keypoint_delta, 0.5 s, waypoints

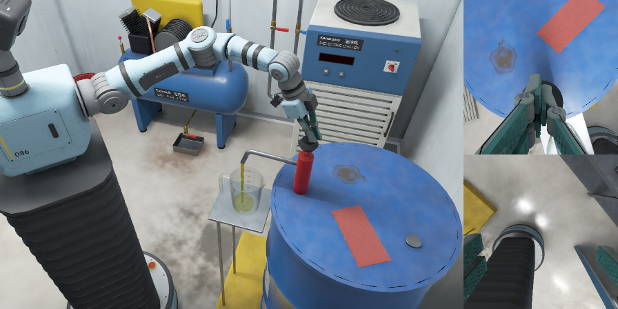R -492 817 196, 0 100 0, -89 0 -46, 120. L 219 697 782, 41 90 -13, -53 13 -84, 0. Camera 1943, -1 70 71, 100 1 0

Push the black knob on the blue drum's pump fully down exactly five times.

R502499499500501500500501500 L503526500498500500498500500
